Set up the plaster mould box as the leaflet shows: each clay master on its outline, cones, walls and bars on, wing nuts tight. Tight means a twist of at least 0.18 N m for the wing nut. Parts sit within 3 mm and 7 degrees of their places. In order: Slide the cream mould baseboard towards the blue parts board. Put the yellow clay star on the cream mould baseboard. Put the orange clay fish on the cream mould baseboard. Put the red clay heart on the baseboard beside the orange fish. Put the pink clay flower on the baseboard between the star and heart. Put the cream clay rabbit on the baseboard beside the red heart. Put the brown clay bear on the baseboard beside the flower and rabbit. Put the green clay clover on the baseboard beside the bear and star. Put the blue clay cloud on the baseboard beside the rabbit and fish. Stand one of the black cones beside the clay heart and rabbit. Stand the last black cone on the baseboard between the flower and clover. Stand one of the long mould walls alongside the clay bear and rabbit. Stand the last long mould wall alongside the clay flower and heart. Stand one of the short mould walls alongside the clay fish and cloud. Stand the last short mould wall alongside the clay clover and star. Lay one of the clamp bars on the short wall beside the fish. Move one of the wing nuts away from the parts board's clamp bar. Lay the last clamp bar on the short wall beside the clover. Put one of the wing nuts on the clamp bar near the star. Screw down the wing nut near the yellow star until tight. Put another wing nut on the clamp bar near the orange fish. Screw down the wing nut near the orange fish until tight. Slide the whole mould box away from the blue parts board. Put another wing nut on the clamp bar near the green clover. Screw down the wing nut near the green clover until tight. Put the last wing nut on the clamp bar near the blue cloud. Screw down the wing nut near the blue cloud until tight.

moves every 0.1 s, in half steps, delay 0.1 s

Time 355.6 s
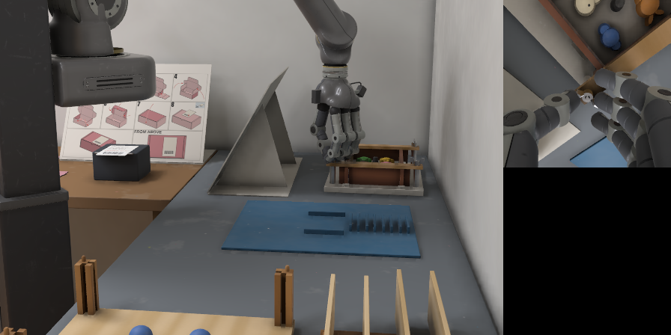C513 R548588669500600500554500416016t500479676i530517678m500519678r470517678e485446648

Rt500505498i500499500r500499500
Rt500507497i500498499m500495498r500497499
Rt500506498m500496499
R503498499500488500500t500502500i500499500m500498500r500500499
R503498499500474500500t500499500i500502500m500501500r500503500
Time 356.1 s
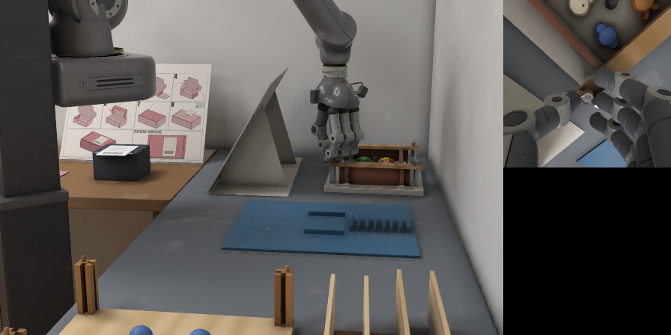C513 R547588669499600500556500417016t500480676i530515677m500519678r470515677e485446648

R503492499502458501500t500497500i500504501m500502500r500505501e513490475
R502484501502446501500t500496500i500505501m500504500r500505501e513486469
R504478502500452500500t500495500i500506500m500505500r500506501
R509472508500462500500t500488500i500513500m500511500r500513500
R523464523500476500500t500481500i500519500m500518500r500519500
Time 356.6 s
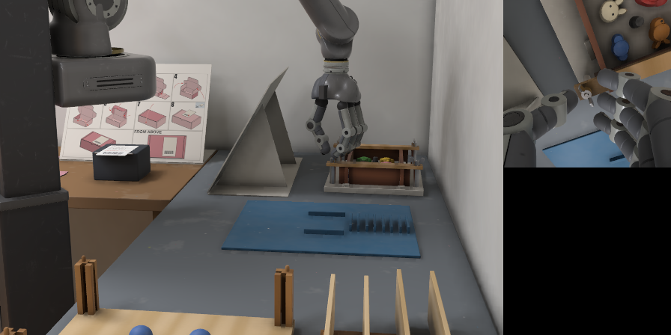C513 R549583670500600500585500447027t500474676i530523677m500525678r470523678e487443643

R535458535500488500500t500475500i500525501m500524500r500525500
R550454547500494500500t500472500i500528501m500527500r500525501
R560450558t500476499i500524500m500522499r500523500
R567446563m500514499
R566446565
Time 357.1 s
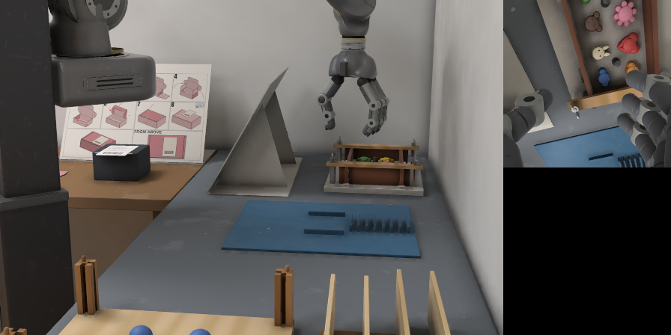C513 R563570684500600500588500452093t500441676i530558678m500558678r470557678e489448646

R563450561t500496500
R560452558r500502500
R551458548
R544466540
R539470536
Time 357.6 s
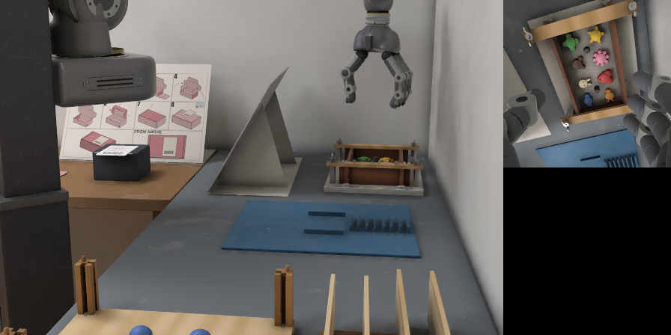C513 R578557699499600500588500452099t500437676i530560678m500560678r470560678e496465650

R531476530
R524482521
R515490511
hold
hold
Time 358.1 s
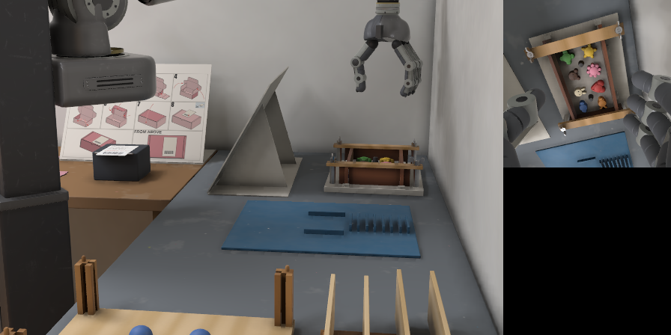C513 R584553704500600500588500452099t500437676i530560678m500560678r470560678e501481650

hold
hold
hold
hold
hold
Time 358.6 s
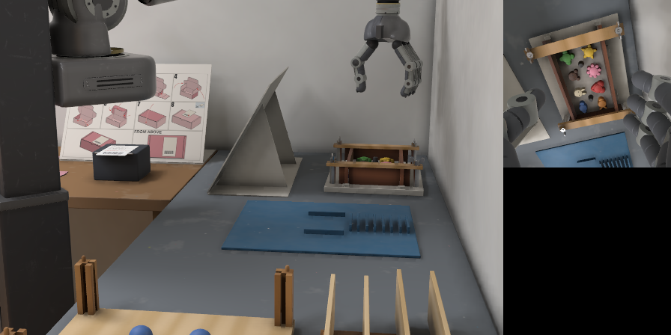C513 R584553704500600500588500452099t500437676i530560678m500560678r470560678e501481650

hold
hold
hold
hold
hold
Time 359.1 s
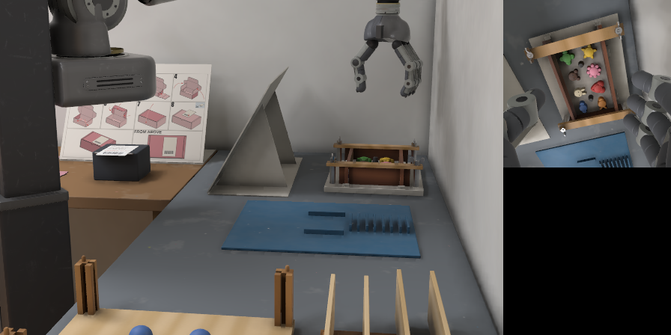C513 R584553704500600500588500452099t500437676i530560678m500560678r470560678e501481650

done
